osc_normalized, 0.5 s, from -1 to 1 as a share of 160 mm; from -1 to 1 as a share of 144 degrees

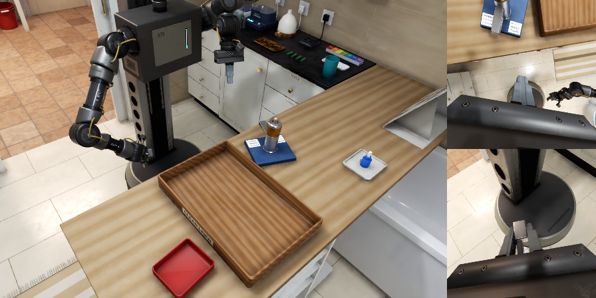R 120 -218 517, -49 43 -76, 56 82 10, 22. L 489 10 1066, 29 -15 -95, -46 -89 0, 0. Base. Camera 1269 -842 1728, -51 54 -67, 70 71 5

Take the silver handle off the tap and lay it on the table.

[0.467, -0.511, 0.446, -0.028, -0.080, 0.016, 1.00, 0.000, 0.000, 0.000, 0.000, 0.000, 0.000, 1.00, 0.000, 0.000, 0.000]
